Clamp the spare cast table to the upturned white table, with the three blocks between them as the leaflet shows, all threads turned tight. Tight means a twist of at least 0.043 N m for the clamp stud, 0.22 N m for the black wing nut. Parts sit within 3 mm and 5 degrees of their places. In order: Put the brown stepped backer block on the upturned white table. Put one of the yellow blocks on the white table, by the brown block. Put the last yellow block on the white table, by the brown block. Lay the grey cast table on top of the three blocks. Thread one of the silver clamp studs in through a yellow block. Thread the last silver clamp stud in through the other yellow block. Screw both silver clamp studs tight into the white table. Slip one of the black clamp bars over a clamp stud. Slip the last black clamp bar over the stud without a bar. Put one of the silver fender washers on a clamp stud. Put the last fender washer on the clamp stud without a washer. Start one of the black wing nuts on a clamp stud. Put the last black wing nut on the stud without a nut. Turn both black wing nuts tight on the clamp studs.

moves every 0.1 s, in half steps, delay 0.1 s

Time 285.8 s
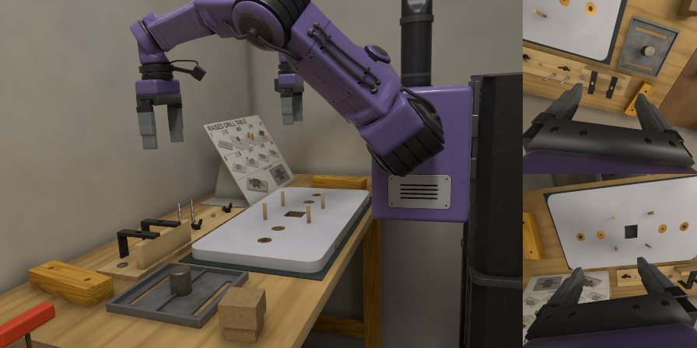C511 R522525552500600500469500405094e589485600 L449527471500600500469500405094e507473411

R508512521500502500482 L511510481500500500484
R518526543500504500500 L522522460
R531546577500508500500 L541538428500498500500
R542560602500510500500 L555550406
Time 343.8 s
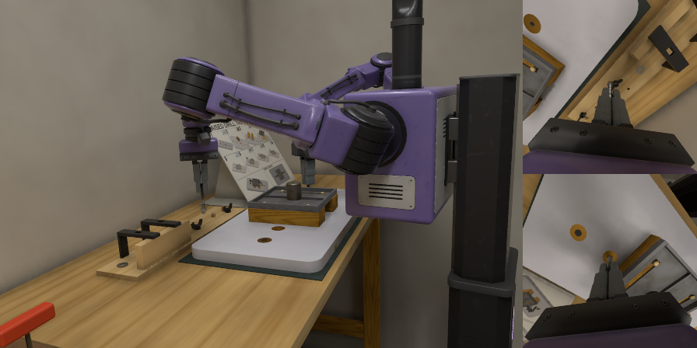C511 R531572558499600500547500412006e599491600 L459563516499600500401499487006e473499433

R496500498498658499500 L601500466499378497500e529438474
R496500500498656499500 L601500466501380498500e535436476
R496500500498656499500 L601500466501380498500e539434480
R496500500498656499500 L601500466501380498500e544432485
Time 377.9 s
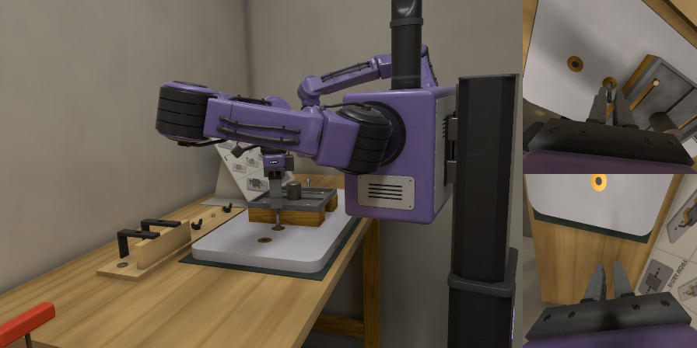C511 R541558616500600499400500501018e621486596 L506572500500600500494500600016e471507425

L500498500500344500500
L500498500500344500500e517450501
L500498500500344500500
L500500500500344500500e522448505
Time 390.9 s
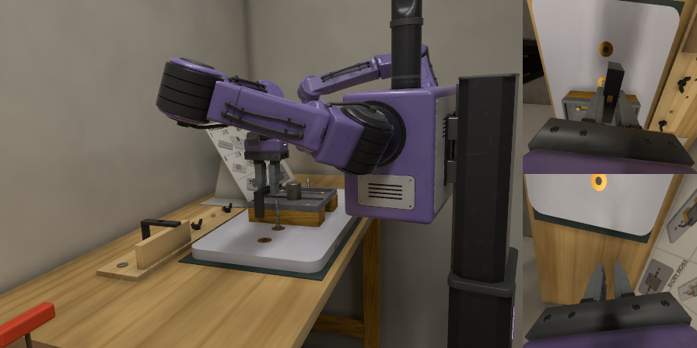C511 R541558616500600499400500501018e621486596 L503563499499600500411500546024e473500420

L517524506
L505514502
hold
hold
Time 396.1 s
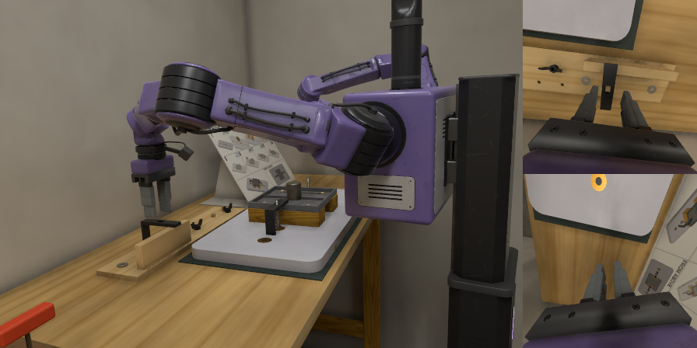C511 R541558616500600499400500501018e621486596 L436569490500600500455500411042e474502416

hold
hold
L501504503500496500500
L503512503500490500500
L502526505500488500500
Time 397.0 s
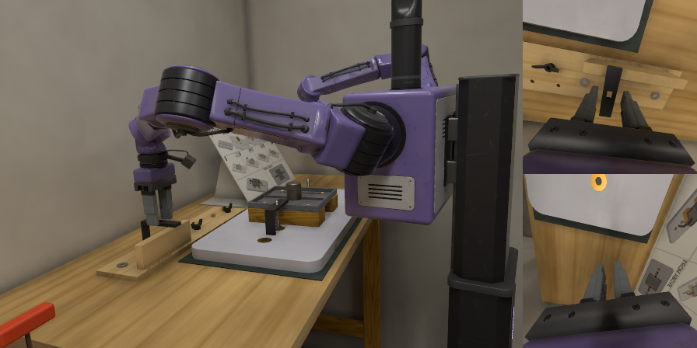C511 R541558616500600499400500501018e621486596 L437575490500600500460500408042e473503417

L500516500
hold
hold
hold
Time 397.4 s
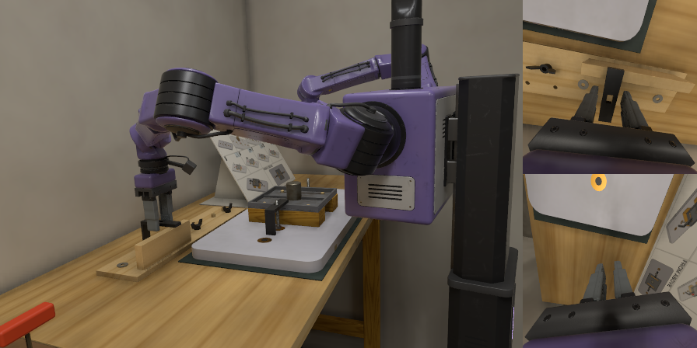C511 R541558616500600499400500501018e621486596 L437577491500600500461500408042e473504417

L500500500500500500460
L500500500500500500460
L500500500500500500469
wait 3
L500492500
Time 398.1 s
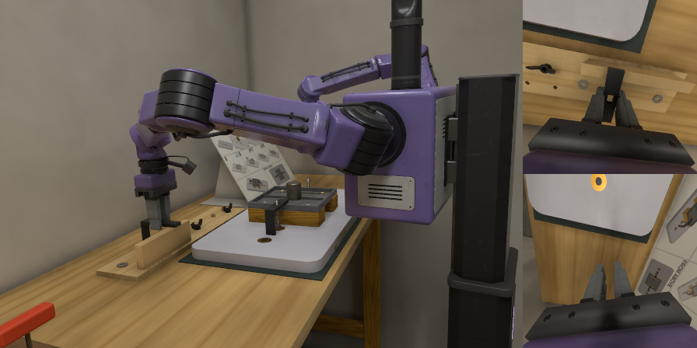C511 R541558616500600499400500501018e621486596 L437577491500600500461500408024e473504417

L502482501
L506460505500502500500e504490495
L517440512500508500500
L542426530500520500500
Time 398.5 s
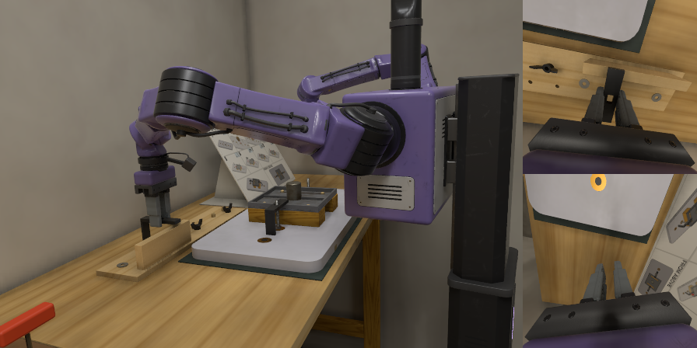C511 R541558616500600499400500501018e621486596 L437575491500600500460500408024e473503417

L566422547500532500500
L590432564500542500500e507464527
L601446574500548500500e504472535
L608462577500552500500e501478542
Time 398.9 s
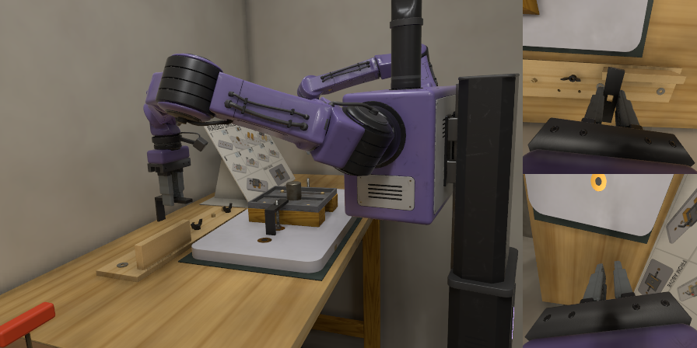C511 R541558616500600499400500501018e621486596 L447564498500600500446500416024e474499419

L610472578500552500500e501480551
L610480578500552500500e501482555
L612484578501552498500e503484563
L612486578501554498500e505486568
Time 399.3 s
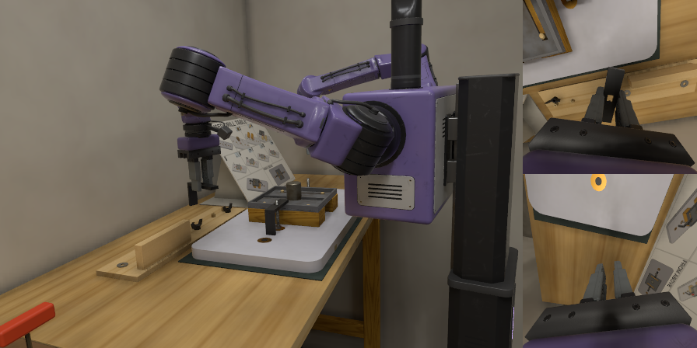C511 R541558616500600499400500501018e621486596 L463560509500600499426499433024e474496426

L610486578501554498500e507488573
L610486578500554500500e509490578
L609486579500552500500e512492582
L609486579502552501500e514494585
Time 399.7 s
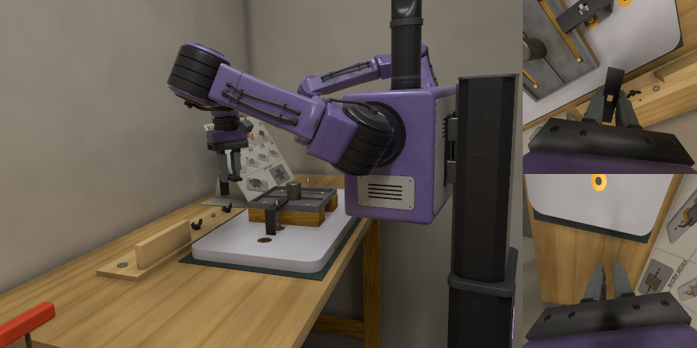C511 R541558616500600499400500501018e621486596 L479558521500600499410500456024e475493436

L611486580503552499500e520494588
L612486578503552499500e524498589
L612486578501552498500e531500593
L612488578500554500500e534504594
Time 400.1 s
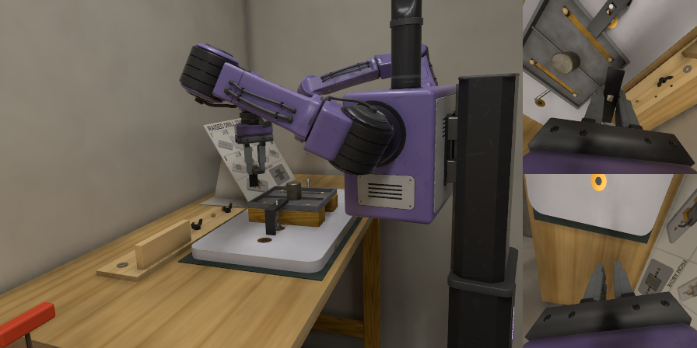C511 R541558616500600499400500501018e621486596 L496556533500600500402500482024e478492450

L610488578500554500500e541506595
L610494578500554500500e545510595
L610500578501552498500e550516595
L610514578503552499500e553526596
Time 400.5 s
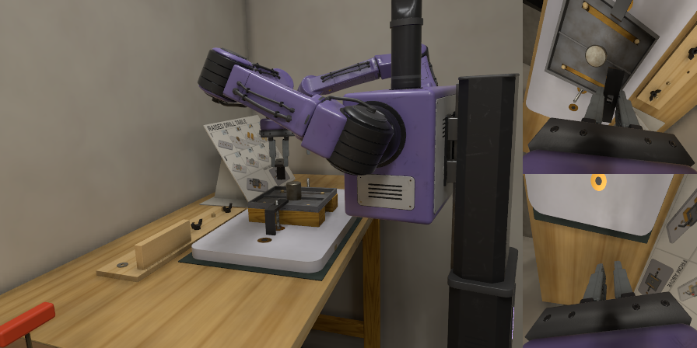C511 R541558616500600499400500501018e621486596 L513554545500600499401500510024e484493464

L604530575503550499500e553536592
L587548561503540499500e544540577
L562560543502530501500e529544557
L535558524
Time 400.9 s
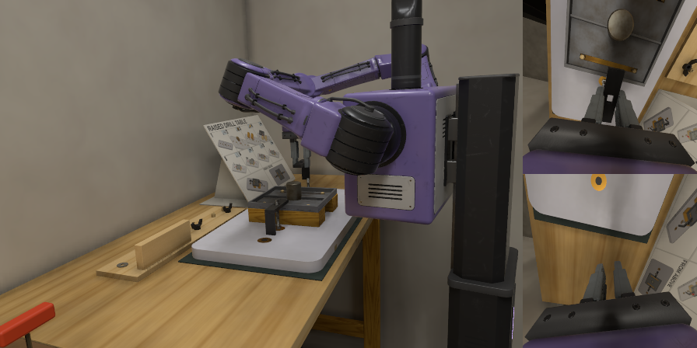C511 R541558616500600499400500501018e621486596 L528559555500600499406500535024e492497478

L515548511
L503532503
hold
hold
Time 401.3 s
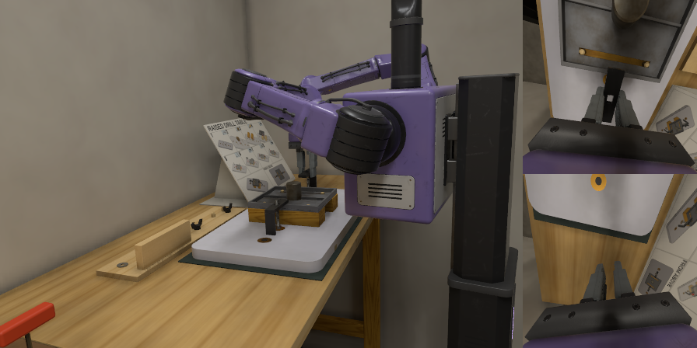C511 R541558616500600499400500501018e621486596 L531566558500600500408500539024e494502483

hold
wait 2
L500502500
L501504498
L503510499
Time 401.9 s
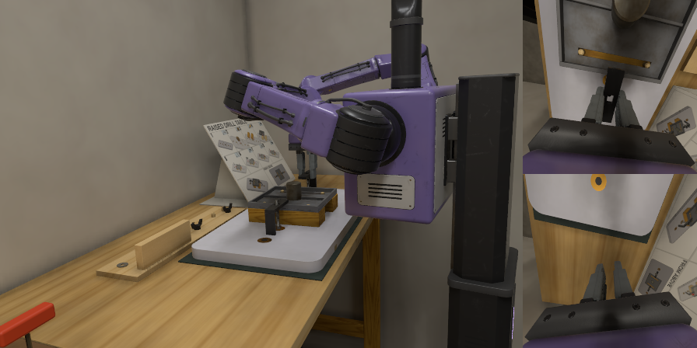C511 R541558616500600499400500501018e621486596 L531567558500600500408500539024e494503483

L501516498
L500526500
L500532500
L500530500
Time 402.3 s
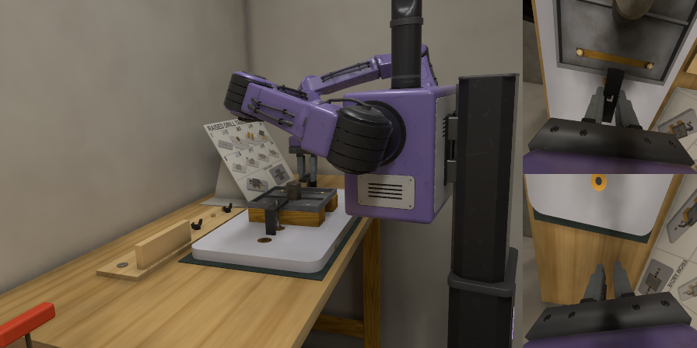C511 R541558616500600499400500501018e621486596 L531570558499600500408500539024e494504483

L500524500
hold
L501506498
hold
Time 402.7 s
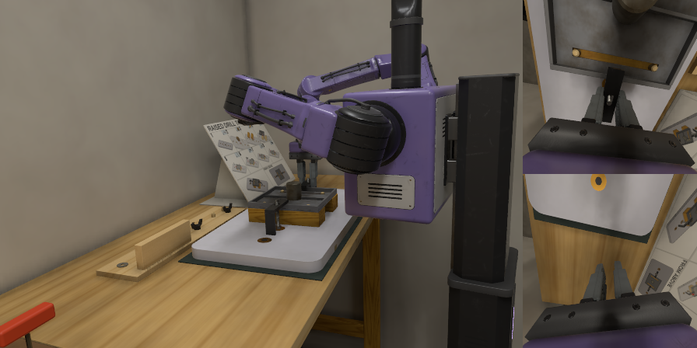C511 R541558616500600499400500501018e621486596 L531573558499600500408500539024e494505484

hold
L500502500501498498514
hold
L500502500
L500500500500500500500
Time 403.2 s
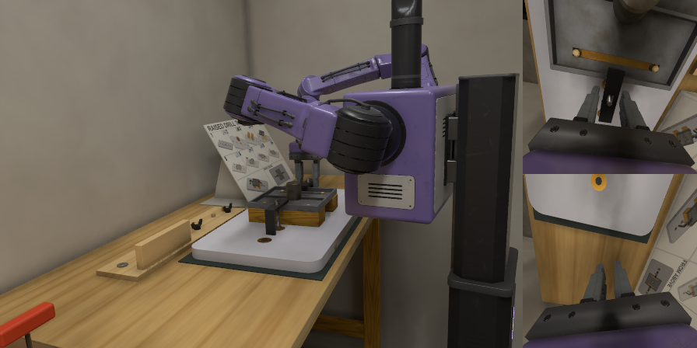C511 R541558616500600499400500501018e621486596 L531574558500600500408500539038e493506484

hold
L500492500
L498480499e499496497
L494462495e497486492
L482444487500498500500e491476481
L452436470500492500500e475464458
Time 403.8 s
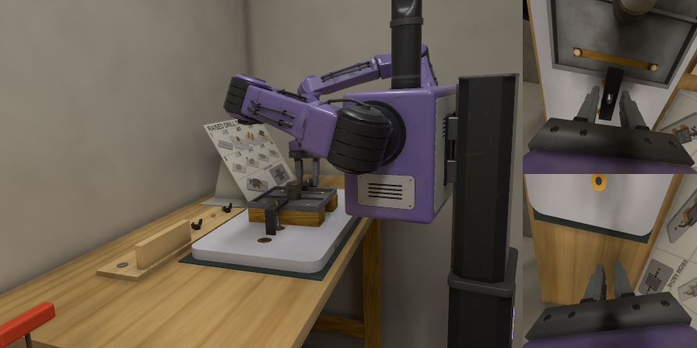C511 R541558616500600499400500501018e621486596 L531572558500600500408500539038e493505483

L422438454500486500500e459462436
L394452437500482500500e443472417
L379470428500480500500e439482407
L370488422498478499500e439496402
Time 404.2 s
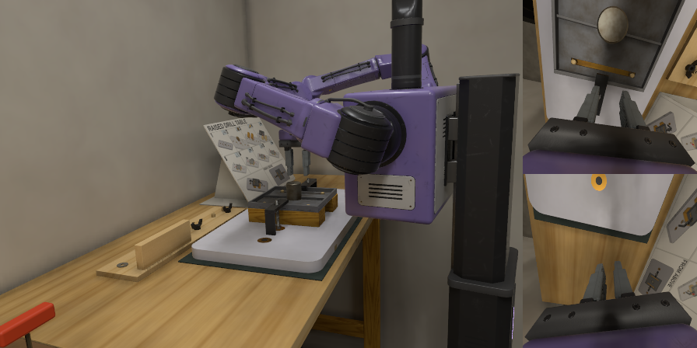C511 R541558616500600499400500501018e621486596 L522563552500600500406500534038e488500475

L369500421498478499500e442504400
L369506421498478499500e448510400
L369510421499478502500e455512401
L369512421499478502500e462514404
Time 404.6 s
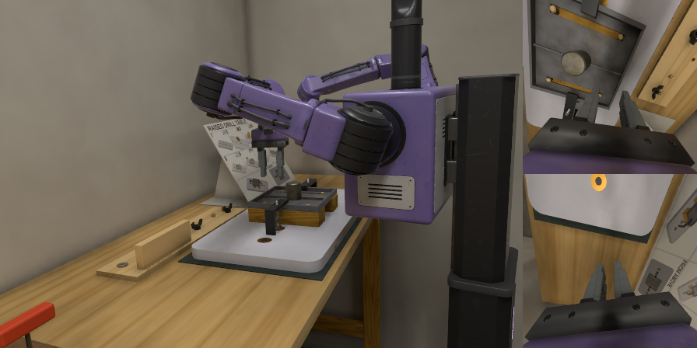C511 R541558616500600499400500501018e621486596 L502561541500600500403500523038e479500460

L369512421499478502500e468516409
L369512420498478499500e474518412
L369512421498478499500e478520416
L369512421498478499500e483522420
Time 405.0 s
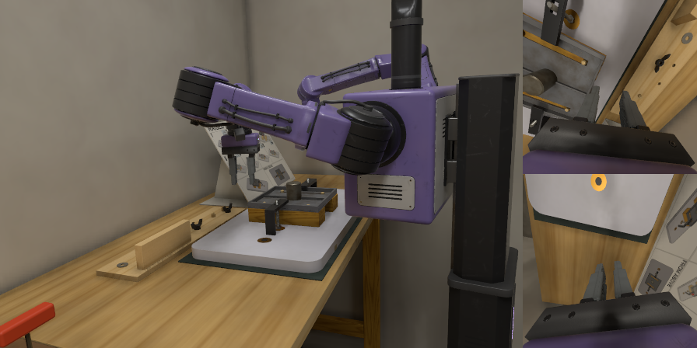C511 R541558616500600499400500501018e621486596 L482563530500600500401500512038e473502446

L369514421499478502500e487522426
L370518422499478502500e490524434
L370524422499478502500e492528439
L376540425499480502500
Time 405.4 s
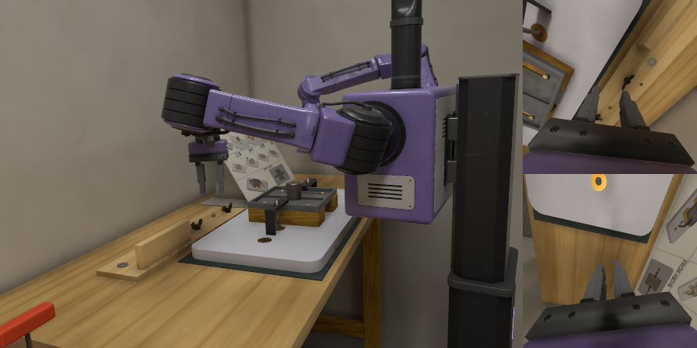C511 R541558616500600499400500501018e621486596 L463565518500600500400500500038e471506435

L383554428500482500500
L407568443500486500500
L435574460500490500500
L463566479499494502500
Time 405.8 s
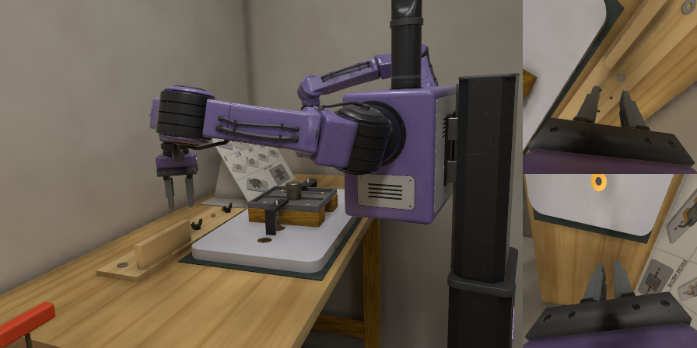C511 R541558616500600499400500501018e621486596 L445572507501600500400501491038e470511428

L484552491499496502500
L495530498
L498516499e498514499
hold
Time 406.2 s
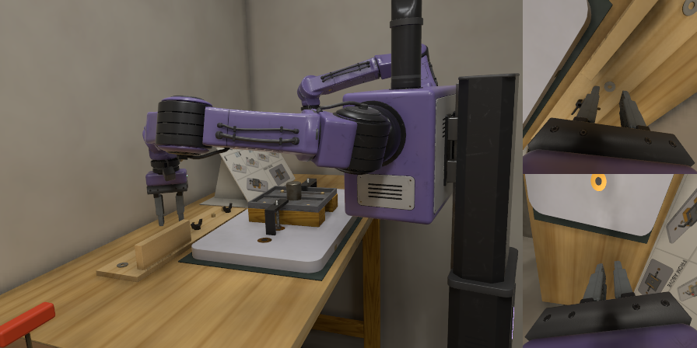C511 R541558616500600499400500501018e621486596 L440581505500600500401500488038e469514427

hold
hold
hold
L502512501
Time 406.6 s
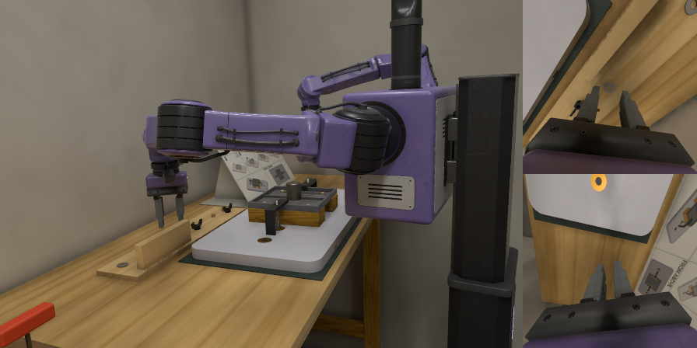C511 R541558616500600499400500501018e621486596 L440581505500600500401500488038e469515427

L502524501
L502534501
L500538500
L500536500
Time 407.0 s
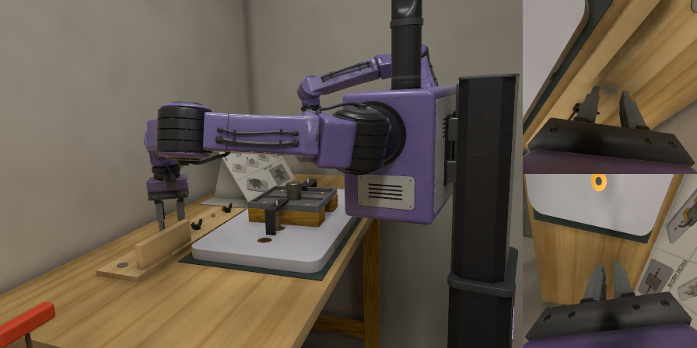C511 R541558616500600499400500501018e621486596 L440585505500600500401500488038e469516427

L500532500
L502522501
L500512500
L500506500
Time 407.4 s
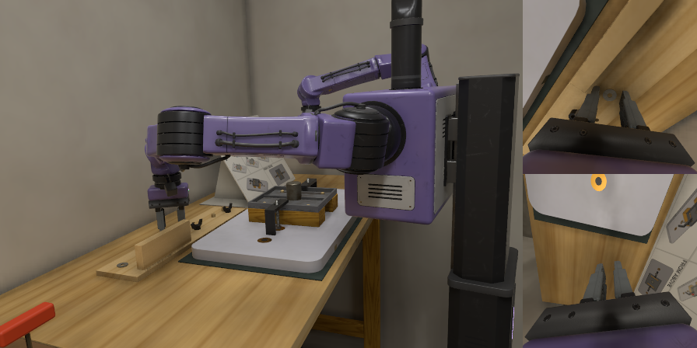C511 R541558616500600499400500501018e621486596 L440589505500600500401500488038e469518428

L500504500500500500462
hold
hold
hold
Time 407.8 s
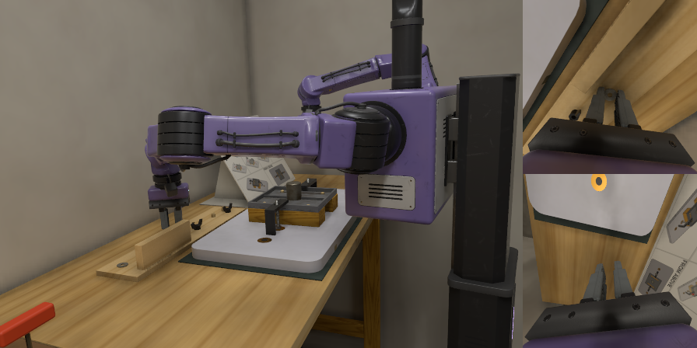C511 R541558616500600499400500501018e621486596 L440589505500600500401500488021e469518428

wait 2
L498496499
L500484500
L506460505500498500500
L523434512500496500500e503474497
L552420530500492500500
L582416548500488500500
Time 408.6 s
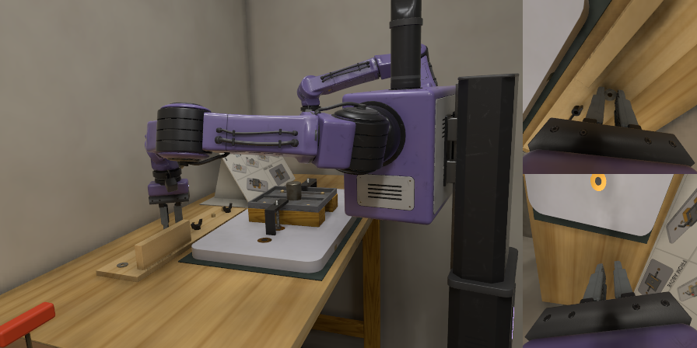C511 R541558616500600499400500501018e621486596 L441585506500600500401500487021e469516428

L607428563500484500500
L623442573500480500500e509450548
L632456577498478499500e511458560
L636466578499478497500
